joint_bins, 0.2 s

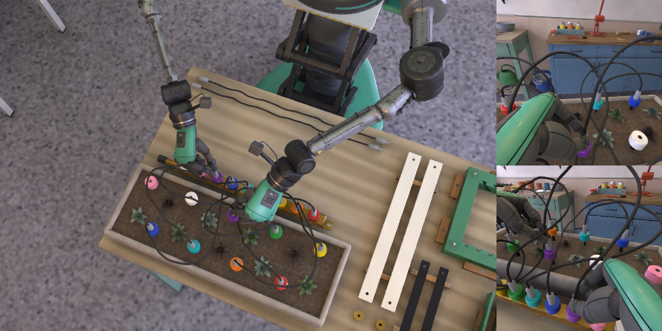R joints 110 46 -115 89 91 -20 57, 648 -99 95, 4 60 -80, 100 1 6, 0, tips 16 40 125, 16 55 127, 6 44 65, -10 42 58, -22 41 53. L joints 107 23 -107 65 83 -28 75, 737 10 149, 15 -62 -77, -98 -18 -5, 0, tips 16 -38 125, 16 -54 126, 7 -44 67, -10 -41 60, -21 -40 54. Torso joints 205. Base. Camera 1035 269 1413, -31 -20 -93, -40 92 -7

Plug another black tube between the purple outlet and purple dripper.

128 128 127 129 123 131 132 0 128 128 128 128 128 128 128 128 129 128 128 128 128 128 128 128 127 128 127 129 128 127 0 128 128 128 128 128 128 128 128 128 128 128 129 128 128 128 128 128 128 128
